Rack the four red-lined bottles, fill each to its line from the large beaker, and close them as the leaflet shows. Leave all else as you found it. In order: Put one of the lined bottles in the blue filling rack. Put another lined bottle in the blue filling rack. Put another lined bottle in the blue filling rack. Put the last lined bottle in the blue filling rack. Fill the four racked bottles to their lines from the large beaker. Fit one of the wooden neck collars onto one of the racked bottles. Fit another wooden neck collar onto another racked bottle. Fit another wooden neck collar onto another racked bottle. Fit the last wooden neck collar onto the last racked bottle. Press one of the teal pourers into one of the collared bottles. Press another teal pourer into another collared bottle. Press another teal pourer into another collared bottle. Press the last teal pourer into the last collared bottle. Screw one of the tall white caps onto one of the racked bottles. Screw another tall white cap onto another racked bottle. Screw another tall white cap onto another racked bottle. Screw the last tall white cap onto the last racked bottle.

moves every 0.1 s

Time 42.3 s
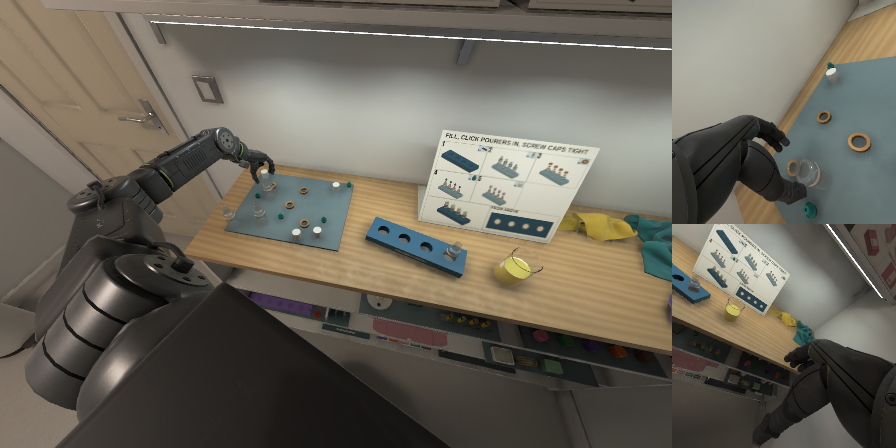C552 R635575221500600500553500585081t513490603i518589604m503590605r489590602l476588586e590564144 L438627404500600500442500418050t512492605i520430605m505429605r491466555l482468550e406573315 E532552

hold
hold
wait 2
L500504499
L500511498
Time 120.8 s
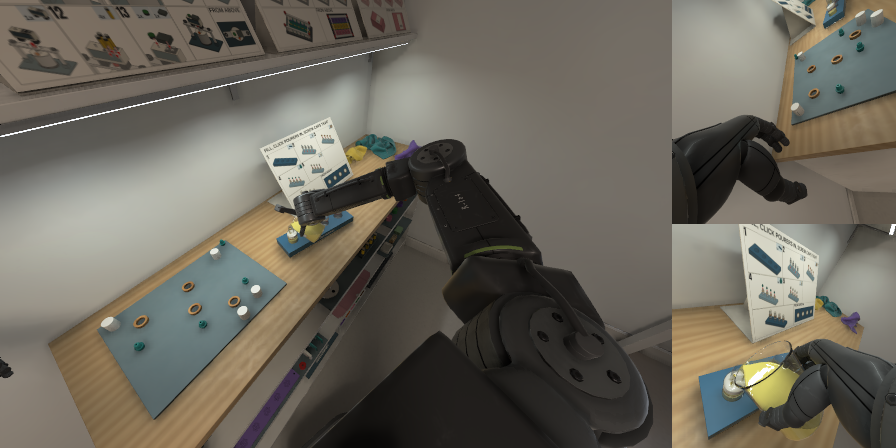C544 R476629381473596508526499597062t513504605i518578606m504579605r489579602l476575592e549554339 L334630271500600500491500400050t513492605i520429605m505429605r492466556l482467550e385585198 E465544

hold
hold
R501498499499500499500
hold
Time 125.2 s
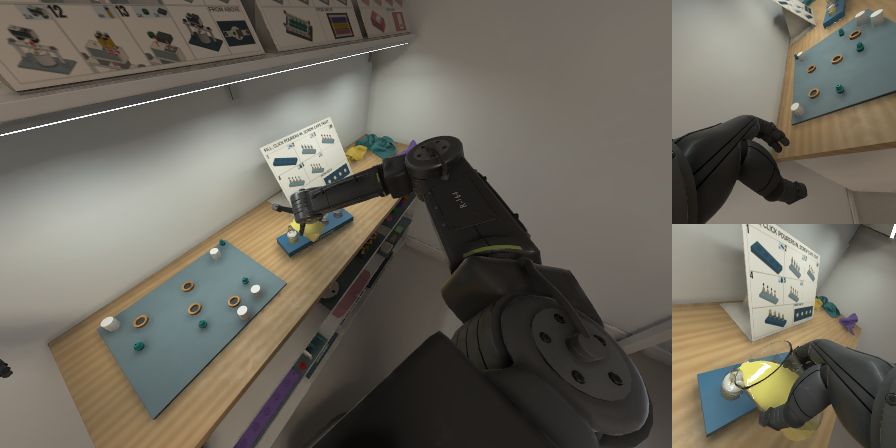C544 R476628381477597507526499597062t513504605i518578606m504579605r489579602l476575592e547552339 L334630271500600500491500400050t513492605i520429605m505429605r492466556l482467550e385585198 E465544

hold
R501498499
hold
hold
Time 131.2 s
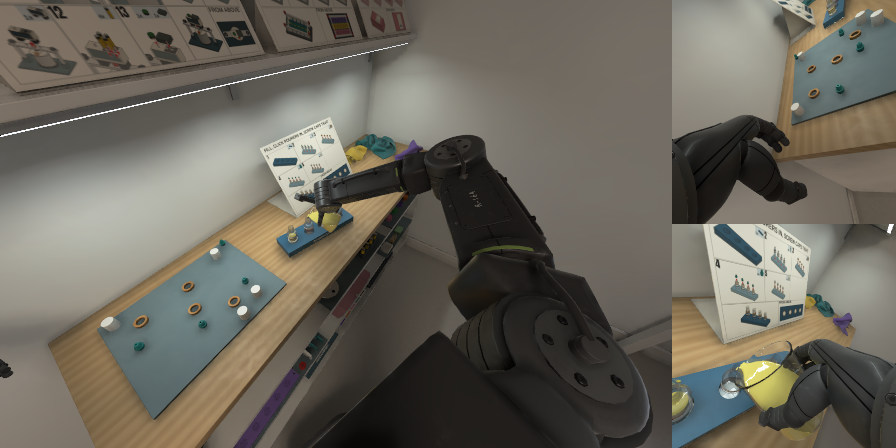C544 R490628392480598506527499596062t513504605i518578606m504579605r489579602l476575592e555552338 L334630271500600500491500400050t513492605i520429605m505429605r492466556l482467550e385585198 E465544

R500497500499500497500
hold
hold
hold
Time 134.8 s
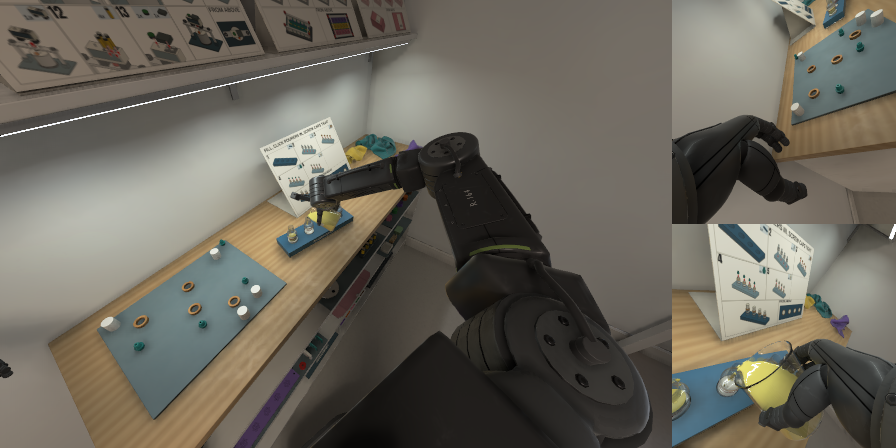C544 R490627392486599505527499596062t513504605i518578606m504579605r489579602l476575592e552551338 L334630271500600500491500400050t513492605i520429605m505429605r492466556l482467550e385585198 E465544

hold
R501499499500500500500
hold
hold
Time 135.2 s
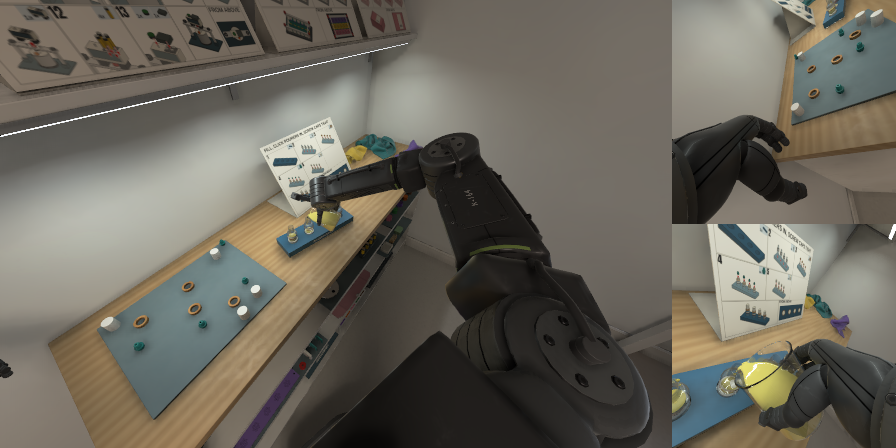C544 R490627392486599505527499596062t513504605i518578606m504579605r489579602l476575592e552551338 L334630271500600500491500400050t513492605i520429605m505429605r492466556l482467550e385585198 E465544

hold
hold
R501498499
Re497496500
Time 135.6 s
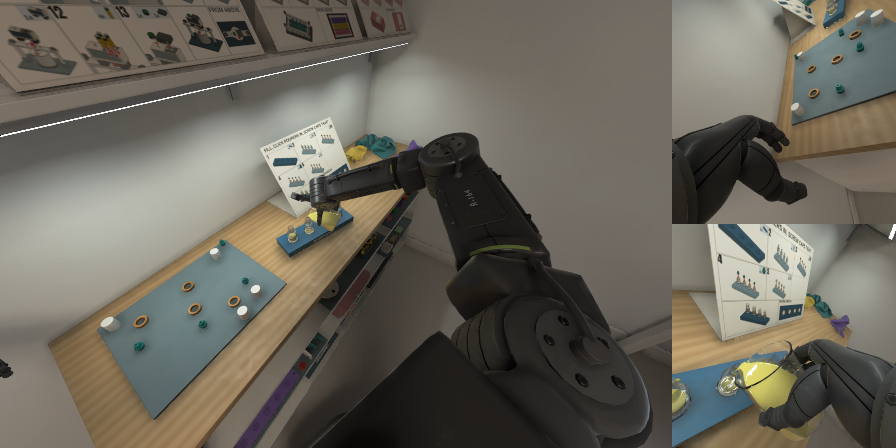C544 R490627392486599505527499596062t513504605i518578606m504579605r489579602l476575592e552551338 L334630271500600500491500400050t513492605i520429605m505429605r492466556l482467550e385585198 E465544

hold
hold
R500498499500500498500
R500497499499500497500
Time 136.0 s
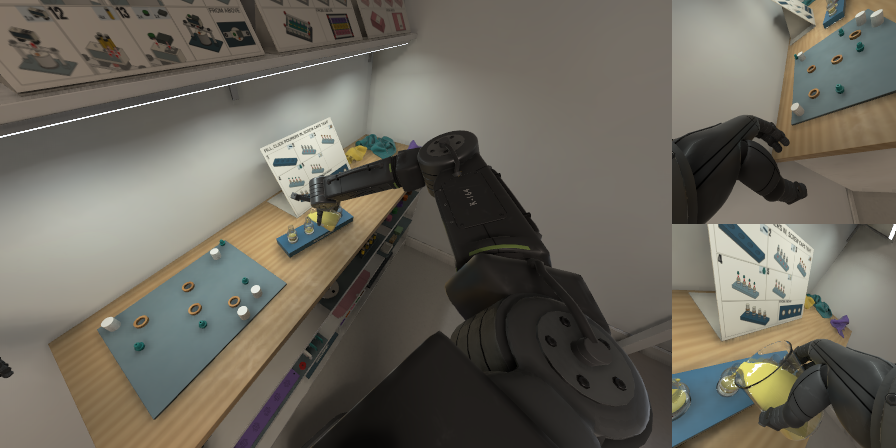C544 R490627392486599505527499596062t513504605i518578606m504579605r489579602l476575592e552550338 L334631271500600500491500400050t513492605i520429605m505429605r492466556l482467550e385585198 E465544

hold
hold
R501499499500500500500
R501499499
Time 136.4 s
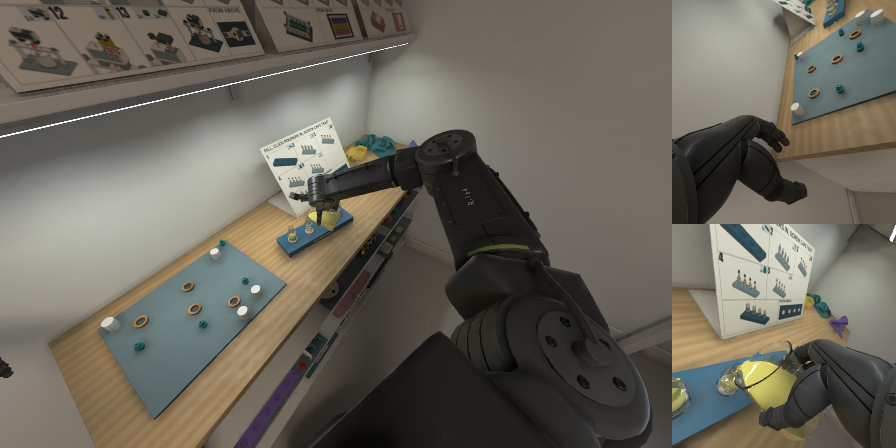C544 R490627392488599504527499596062t513504605i518578606m504579605r489579602l476575592e551550338 L334631271500600500491500400050t513492605i520429605m505429605r492466556l482467550e385585198 E465544

hold
hold
hold
hold
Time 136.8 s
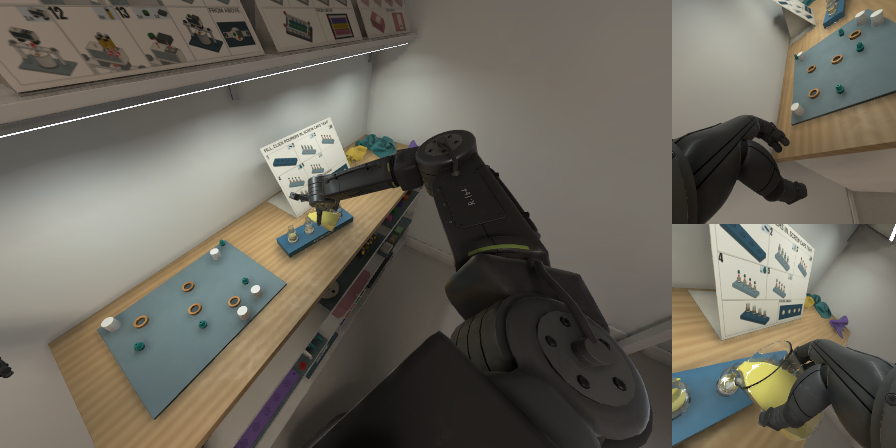C544 R489627392488599504527499596062t513504605i518578606m504579605r489579602l476575592e551550338 L334631271500600500491500400050t513492605i520429605m505429605r492466556l482467550e385585198 E465544

hold
hold
hold
hold
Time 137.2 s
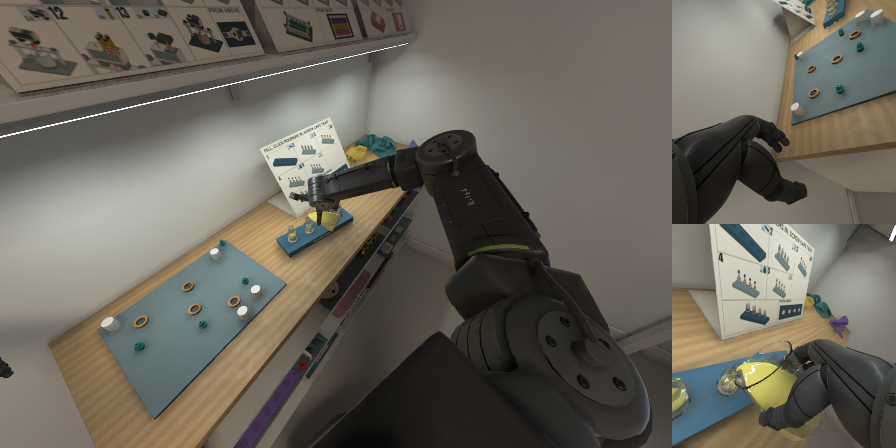C544 R489627392488599504527499596062t513504605i518578606m504579605r489579602l476575592e551550338 L334631271500600500491500400050t513492605i520429605m505429605r492466556l482467550e385585198 E465544

hold
hold
hold
hold
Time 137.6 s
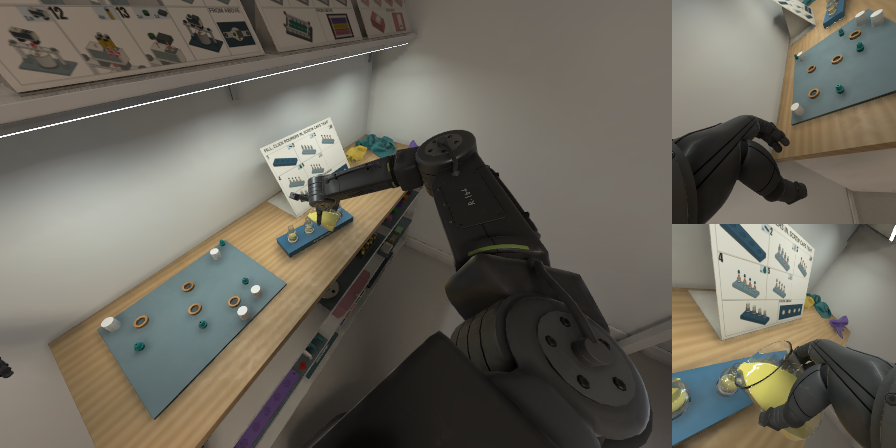C544 R489627392488599504527499596062t513504605i518578606m504579605r489579602l476575592e551550338 L334631271500600500491500400050t513492605i520429605m505429605r492466556l482467550e385585198 E465544

hold
hold
hold
hold
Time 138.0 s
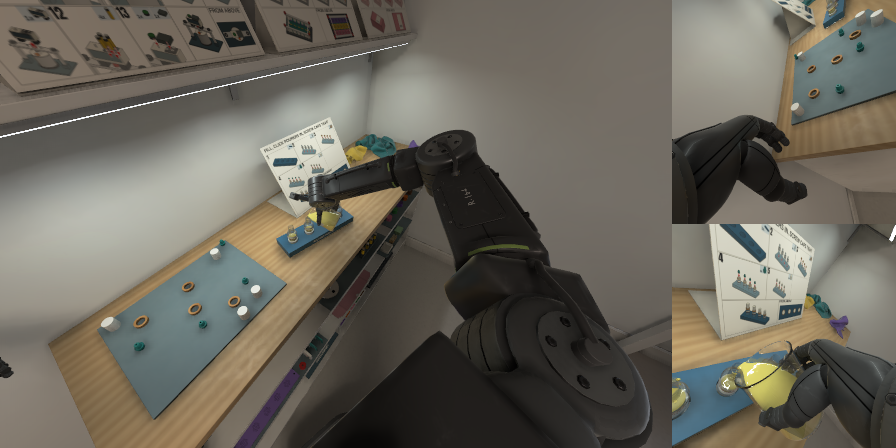C544 R489627392488599504527499596062t513504605i518578606m504579605r489579602l476575592e551550338 L334631271500600500491500400050t513492605i520429605m505429605r492466556l482467550e385585198 E465544

hold
hold
hold
hold
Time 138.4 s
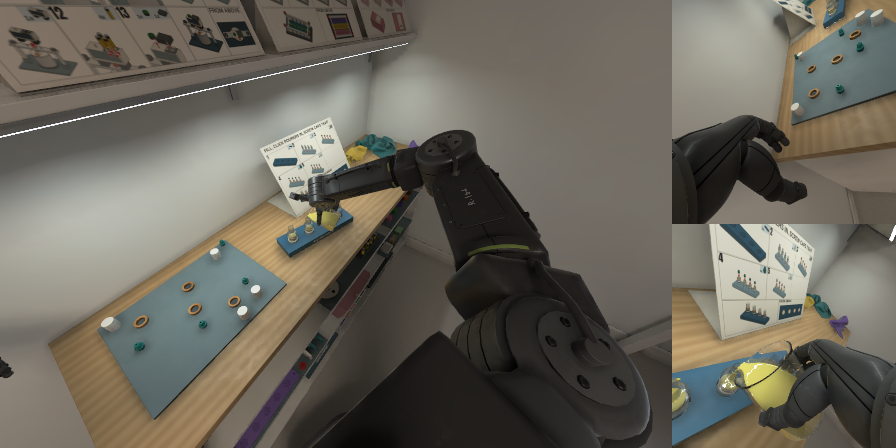C544 R489627392488599504527499596062t513504605i518578606m504579605r489579602l476575592e551550338 L334631271500600500491500400050t513492605i520429605m505429605r492466556l482467550e385585198 E465544

hold
hold
hold
hold
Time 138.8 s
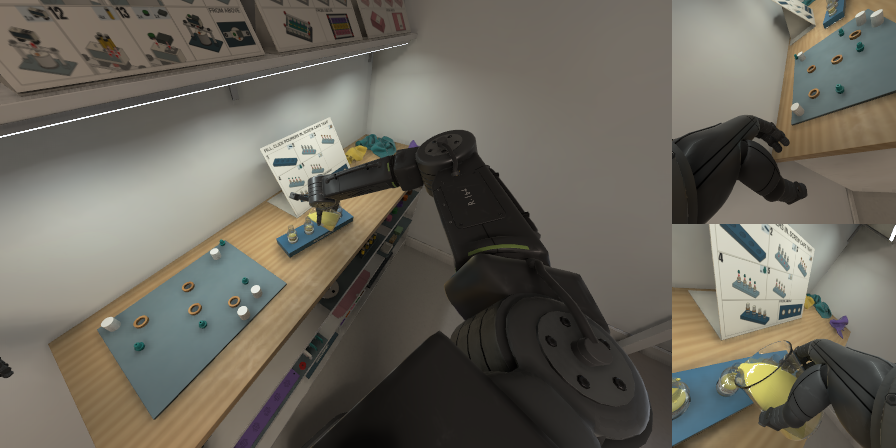C544 R489627392488599504527499596062t513504605i518578606m504579605r489579602l476575592e551550338 L334631271500600500491500400050t513492605i520429605m505429605r492466556l482467550e385585198 E465544

hold
hold
hold
hold
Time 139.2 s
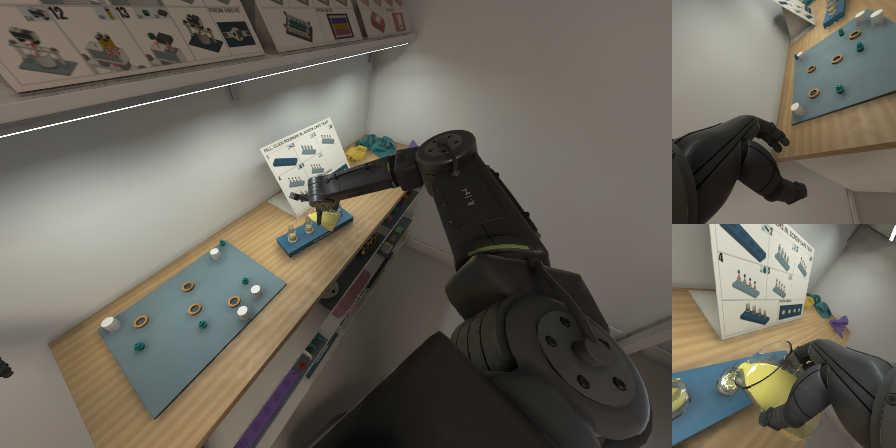C544 R489627392488599504527499596062t513504605i518578606m504579605r489579602l476575592e551550338 L334631271500600500491500400050t513492605i520429605m505429605r492466556l482467550e385585198 E465544

R501498499
R501498499500500499500
R501498499500500500500
R502501499501500504500
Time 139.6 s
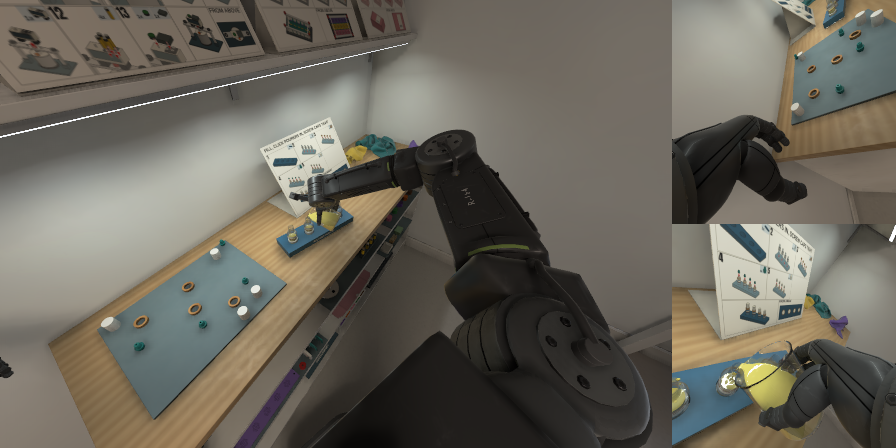C544 R489627392488599504527499596062t513504605i518578606m504579605r489579602l476575592e551550338 L334631271500600500491500400050t513492605i520429605m505429605r492466556l482467550e385585198 E465544

R503503499502500508500
R505505498503500512500
R506506498504500514500
R505504498503500511500
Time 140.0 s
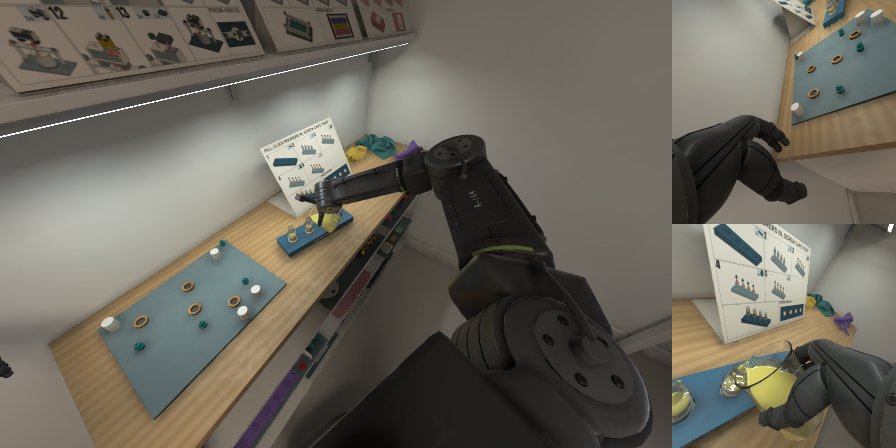C544 R490628392478597507527499596062t513504605i518578606m504579605r489579602l476575592e555551338 L334631271500600500491500400050t513492605i520429605m505429605r492466556l482467550e385585198 E465544

R503502499
hold
hold
hold
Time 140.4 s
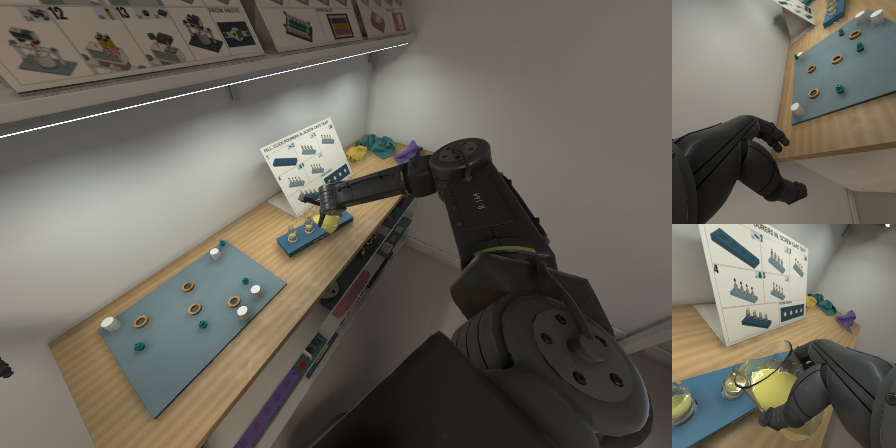C544 R490629392473596508527499596062t513504605i518578606m504579605r489579602l476575592e558553337 L334631271500600500491500400050t513492605i520429605m505429605r492466556l482467550e385585198 E465544

hold
hold
hold
hold
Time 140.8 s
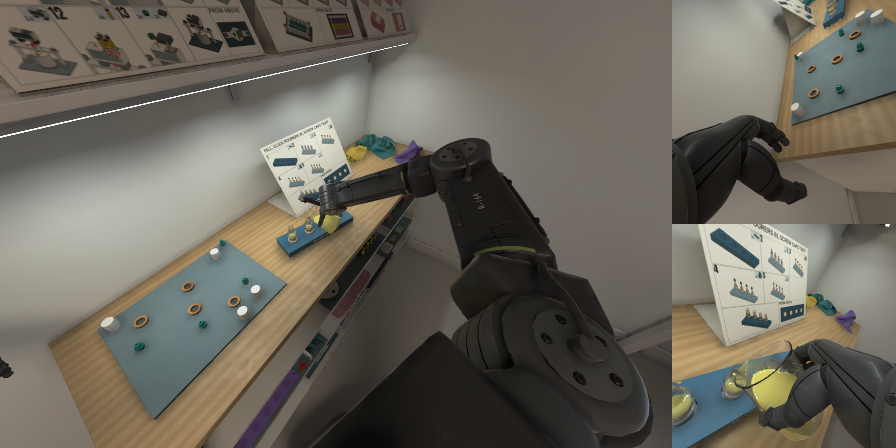C544 R490629392473596508527499596062t513504605i518578606m504579605r489579602l476575592e558553337 L334630271500600500491500400050t513492605i520429605m505429605r492466556l482467550e385585198 E465544

hold
hold
hold
hold
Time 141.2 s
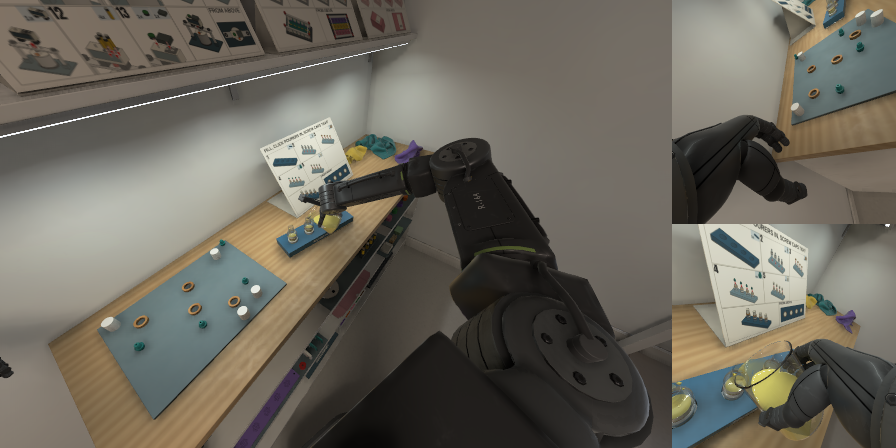C544 R490629392473596508527499596062t513504605i518578606m504579605r489579602l476575592e558553337 L334631271500600500491500400050t513492605i520429605m505429605r492466556l482467550e385585198 E465544

hold
hold
R502493499
R503487500501500501500
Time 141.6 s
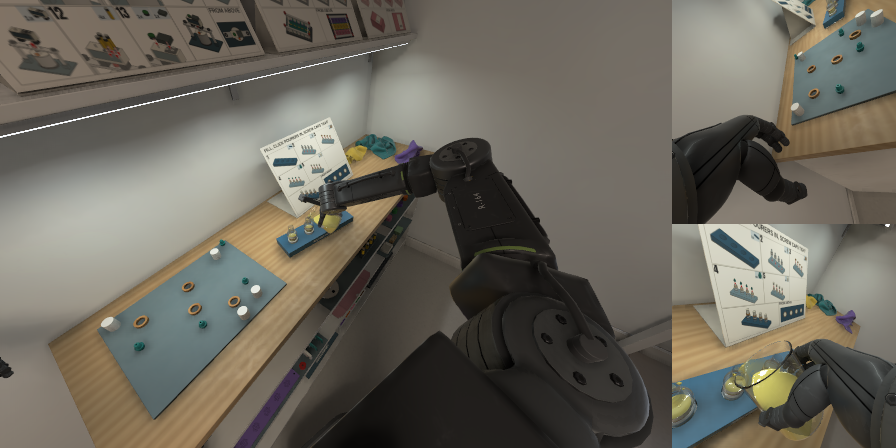C544 R490628392473596508527499596062t513504605i518578606m504579605r489579602l476575592e558553337 L334631271500600500491500400050t513492605i520429605m505429605r492466556l482467550e385585198 E465544

R508482505501500502500
R515481510501500503500
R523488517501500503500
R528497521501500503500e514500496
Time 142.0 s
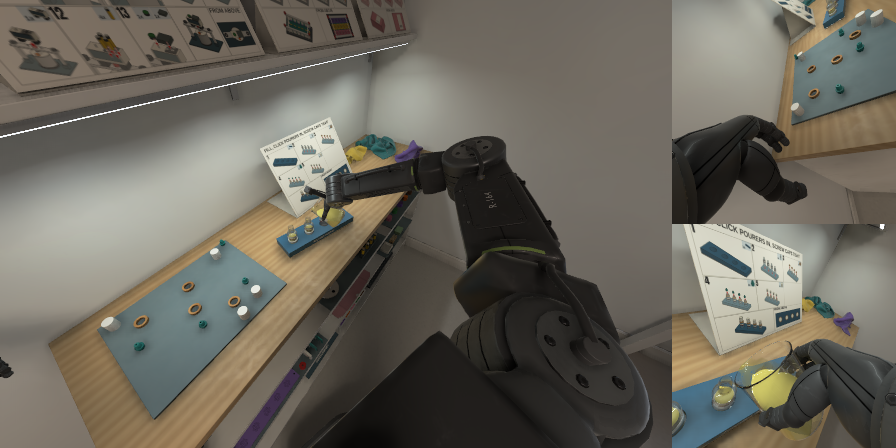C544 R494624395470595509527499596062t513504605i518578606m504579605r489579602l476575592e562551336 L334631271500600500491500400050t513492605i520429605m505429605r492466556l482467550e385585198 E465544

R530505523501500503500e511503497
R528508522
R524507517501500502500
R518505512
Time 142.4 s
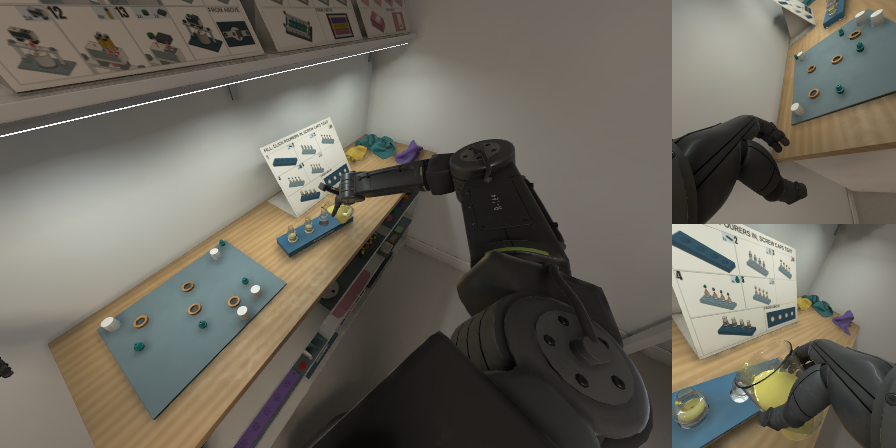C544 R502626402468594510527499596062t513504605i518578606m504579605r489579602l476575592e566552335 L334630271500600500491500400050t513492605i520429605m505429605r492466556l482467550e384585198 E465544

hold
R506500503
hold
hold
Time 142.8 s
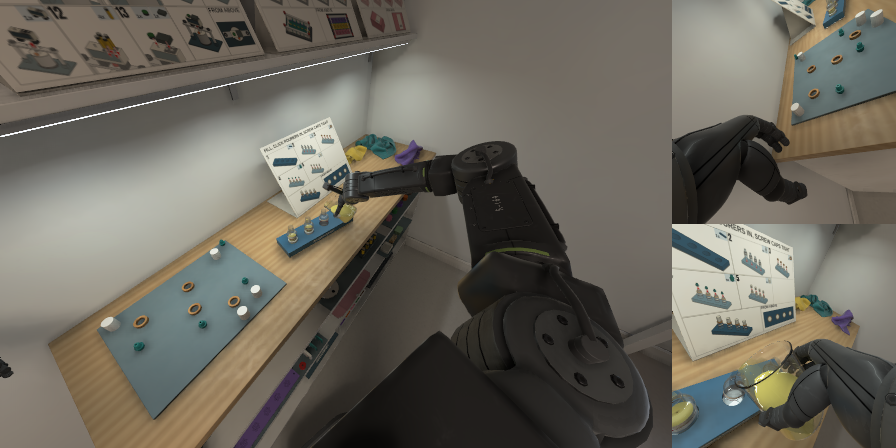C544 R504627403467594510527499596062t513504605i518578606m504579605r489579602l476575592e567553335 L334630271500600500491500400050t513492605i520429605m505429605r492466556l482467550e384585198 E465544

hold
hold
hold
hold
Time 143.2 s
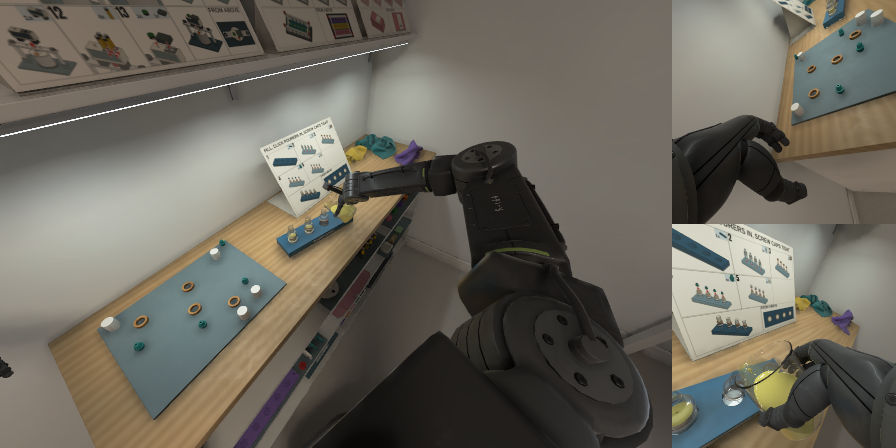C544 R504627403467594510527499596062t513504605i518578606m504579605r489579602l476575592e567553335 L334630271500600500491500400050t513492605i520429605m505429605r492466556l482467550e384585198 E465544

hold
hold
R500499499499500497500
R499499499498500494500
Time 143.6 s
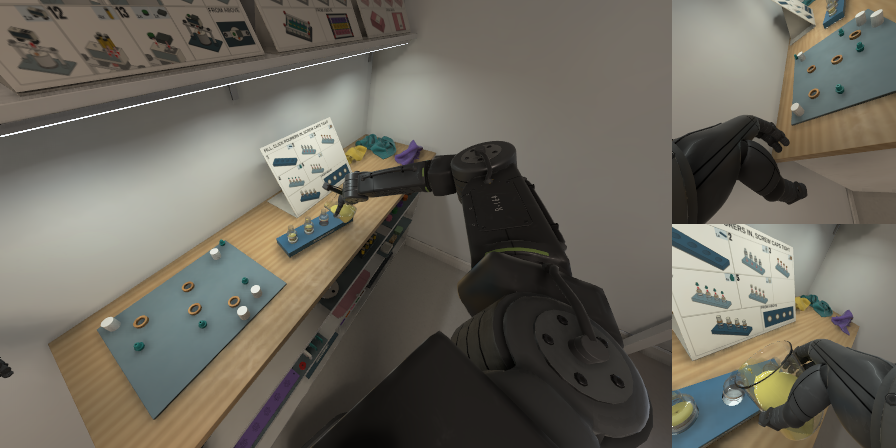C544 R504627403468594510527499596062t513504605i518578606m504579605r489579602l476575592e566553335 L334630271500600500491500400050t513492605i520429605m505429605r492466556l482467550e384585198 E465544

R498499498498501491500
R498499498497501489500
R497499498497500488500
R498499498497500488500
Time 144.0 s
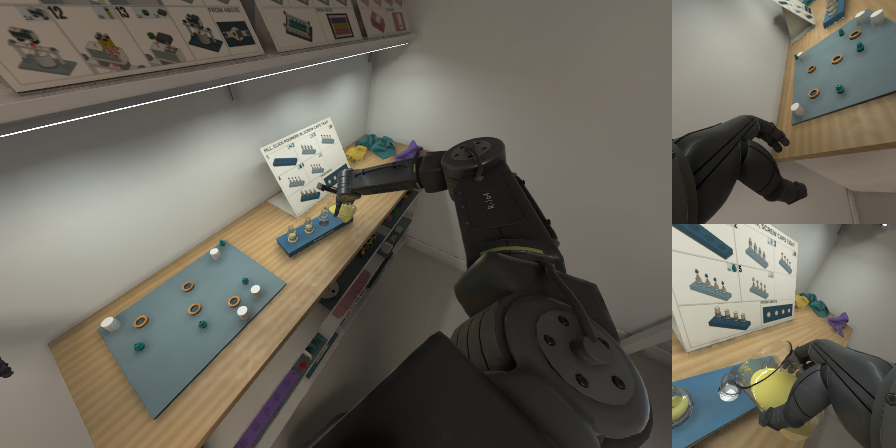C544 R504627403478597507527499596062t513504605i518578606m504579605r489579602l476575592e562552336 L334630271500600500491500400050t513492605i520429605m505429605r492466556l482467550e385585198 E465544

R498498498497500489500
R498496499498500491500e488503503
R498496499498500493500e491505502
R499496499499500495500e493506502
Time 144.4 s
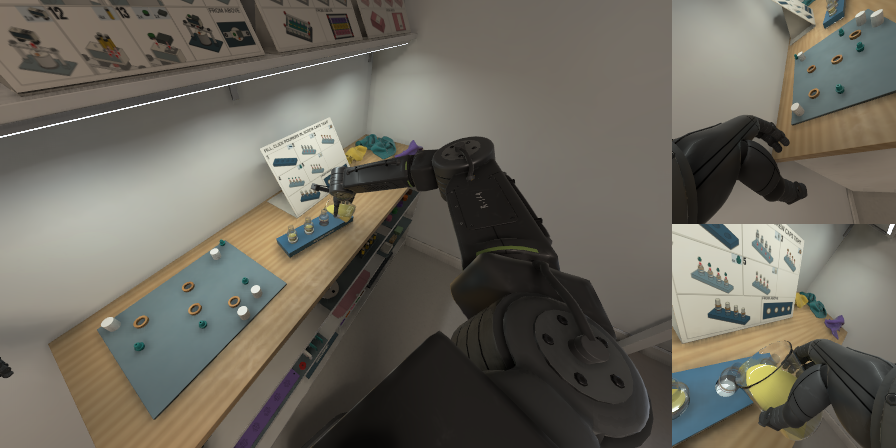C544 R503627403488599504527499596062t513504605i518578606m504579605r489579602l476575592e558552337 L334631271500600500491500400050t513492605i520429605m505429605r492466556l482467550e385585198 E465544

R500497499499500496500
R500497499499500497500
hold
R500498499500500498500
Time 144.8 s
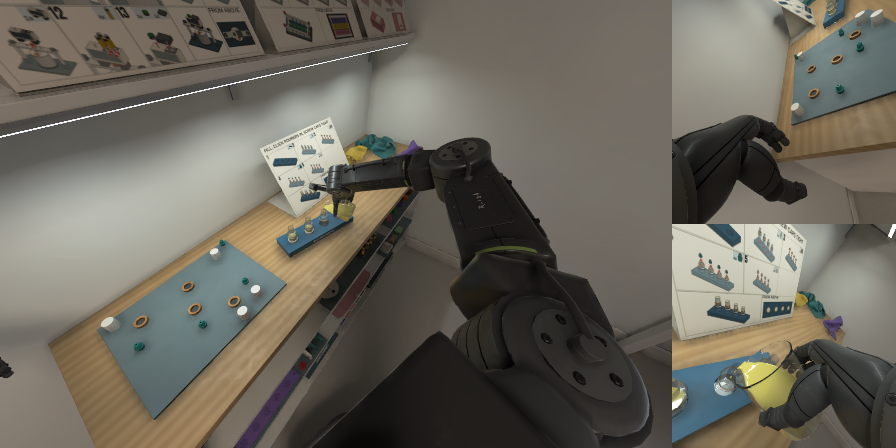C544 R503626403492600503527499596062t513504605i518578606m504579605r489579602l476575592e557552337 L334630271500600500491500400050t513492605i520429605m505429605r492466556l482467550e385585198 E465544

R500498499
hold
R501498499500500499500
R501498499t501541490m500485498l501499500
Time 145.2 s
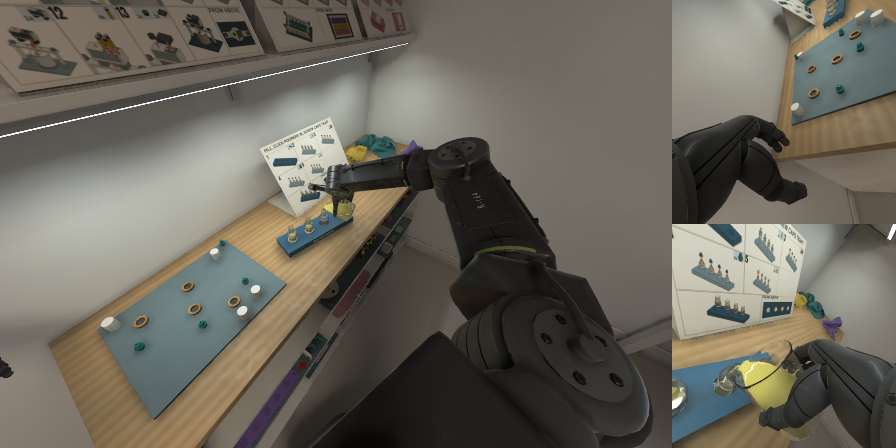C544 R503626403493600504527498596062t513504605i518578606m504579605r489579602l477575592e557552337 L334630271500600500491500400050t513492605i520429605m505429605r492466556l482467550e385585198 E465544

hold
R500498499500500499500
hold
R500498499500500499500
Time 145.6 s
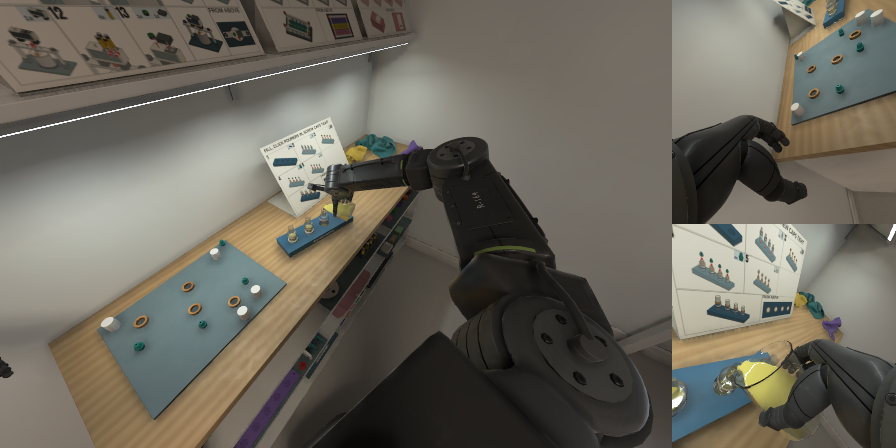C544 R503626403494600503527498596062t513504604i518578606m503579605r489579602l477574592e556552337 L334630271500600500491500400050t513492605i520429605m505429605r492466556l482467550e385585198 E465544

hold
R501498499499500499500
hold
hold
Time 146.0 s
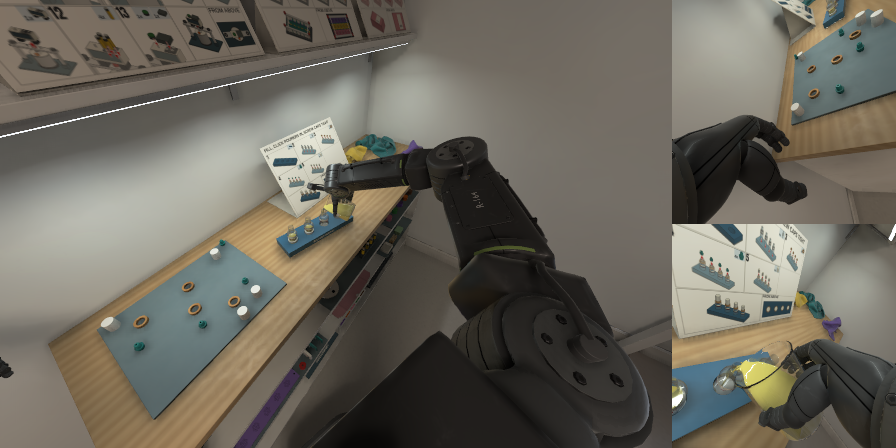C544 R503626403495600503527499596062t513504604i518578606m503579605r489579602l477574592e556552337 L334630271500600500491500400050t513492605i520429605m505429605r492466556l482467550e385585198 E465544

R500498499500500499500
hold
R500498499500500499500
R501498499500500499500
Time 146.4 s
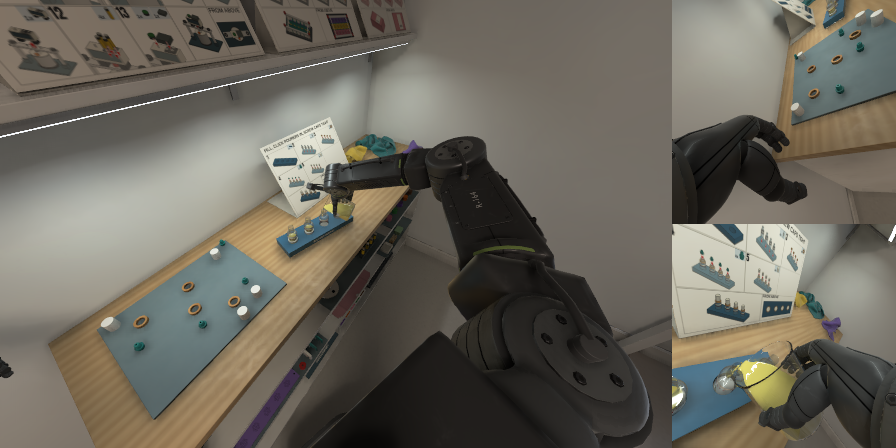C544 R503626403496600503527499596062t513504604i518578606m503579605r489579602l477574592e555552338 L334630271500600500491500400050t513492605i520429605m505429605r492466556l482467550e385585198 E465544

R501498499500500499500r501494500l499500500
R501498499500500499500
R500498499500500499500
hold
